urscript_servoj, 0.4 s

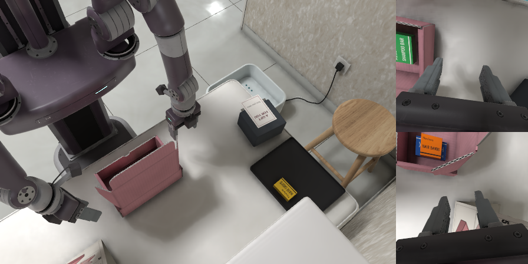R joints 5 18 25 113 61 26 8, 427 -136 878, 20 37 -91, 91 28 31, 44. L joints 8 12 47 107 3 14 -11, 343 226 801, 0 -1 -100, 0 100 -1, 65. Torso joints 650. Base. Camera 781 -77 1754, -37 31 -88, 61 80 2
servoj([0.0907, 0.3187, 0.4335, 1.9770, 1.0635, 0.4571, 0.1481]) # right
rq_move(134) # right
servoj([0.1414, 0.2076, 0.8233, 1.8725, 0.0545, 0.2376, -0.1893]) # left
rq_move(79) # left
set_torso([0.650])
set_base([0.000, 0.000, 0.0000])

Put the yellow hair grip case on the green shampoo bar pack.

servoj([0.0898, 0.3174, 0.4333, 1.9785, 1.0632, 0.4558, 0.1490]) # right
servoj([0.2635, 0.4409, 0.7224, 1.5617, 0.0773, 0.3205, -0.3223]) # left
set_base([0.000, 0.000, 0.0001])
